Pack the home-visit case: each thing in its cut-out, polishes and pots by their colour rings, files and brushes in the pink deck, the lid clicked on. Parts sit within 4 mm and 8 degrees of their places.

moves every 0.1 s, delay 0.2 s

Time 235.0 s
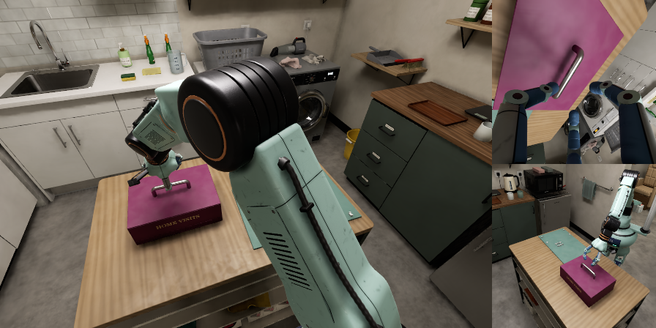C541 R441626386485589544468454583055t500465647i531518647m469518647e505526306 E466541

R520486478
R521489477
R519493480
R515495484
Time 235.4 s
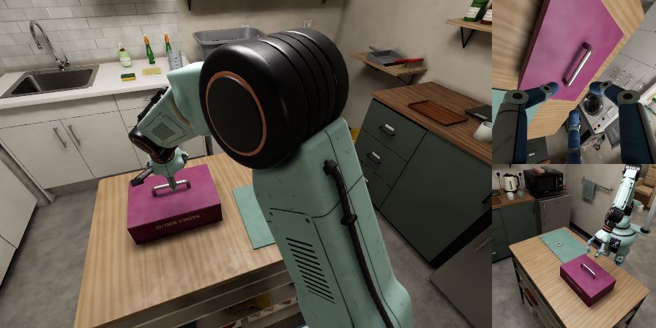C541 R449619377485588544468453583055t500465647i531518647m469518647e514518298 E466541

R507498492
R502499498
R500500500
hold
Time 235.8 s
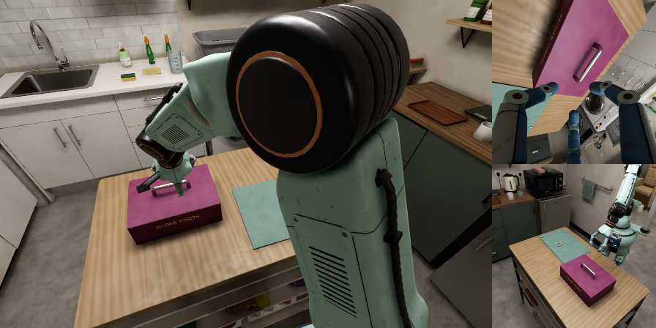C541 R455617372485589544468454583055t500465647i531518647m469518647e517515294 E466541

hold
hold
hold
hold
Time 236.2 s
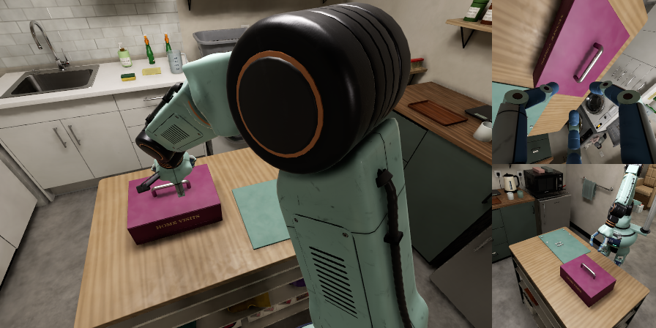C541 R455617372485589544468454583055t500465647i531518647m469518647e517515294 E466541

hold
hold
hold
hold
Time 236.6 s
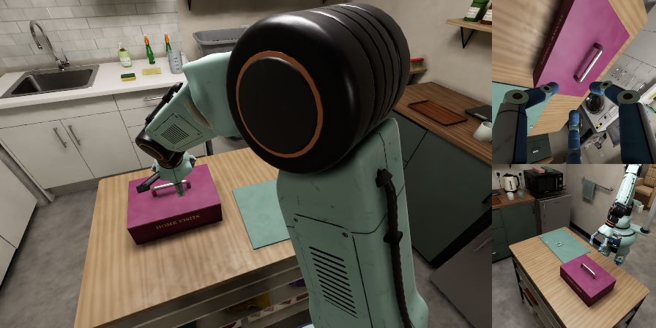C541 R455617372485589544468454583055t500465647i531518647m469518647e517515294 E466541

done
